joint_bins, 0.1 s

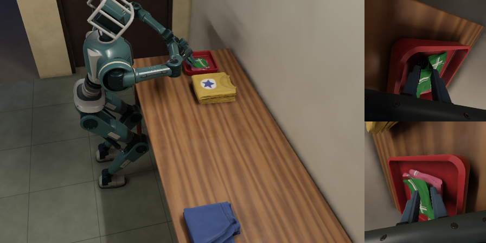R joints 89 -4 -97 78 -132 81 173, 559 97 57, 67 -3 -74, -74 -10 -66, 22. L joints 91 54 -103 112 -132 50 164, 559 193 43, 67 -18 -72, 74 5 67, 22. Torso joints 264. Base. Camera -31 -1667 1384, 21 67 -71, 97 -25 5

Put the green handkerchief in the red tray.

128 128 128 129 128 129 128 50 128 129 128 129 128 129 128 52 128 128 128 128
